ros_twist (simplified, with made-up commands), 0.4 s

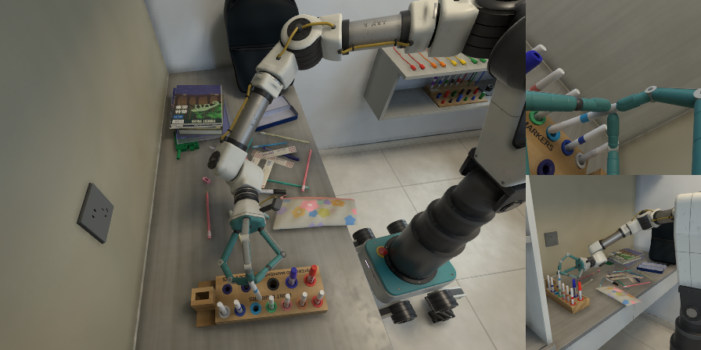R 627 110 151, 14 99 1, 88 -13 46, 9, tips 0 -10 167, 9 5 167, -11 6 167. Base. Camera 621 250 697, -12 -60 -79, -97 23 -3

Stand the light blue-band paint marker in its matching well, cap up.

twist: {linear: {x: 0.007, y: 0.040, z: -0.008}, angular: {x: 0.00, y: -0.03, z: 0.00}}
gripper: {position: 0.006}
thumb: {thumb_x: 0.000, thumb_y: 0.000, thumb_z: 0.000}
index: {index_x: 0.000, index_y: 0.000, index_z: 0.000}
middle: {middle_x: 0.000, middle_y: 0.000, middle_z: 0.000}
cmd_vel: {linear: {x: 0.000, y: 0.000}, angular: {z: 0.000}}
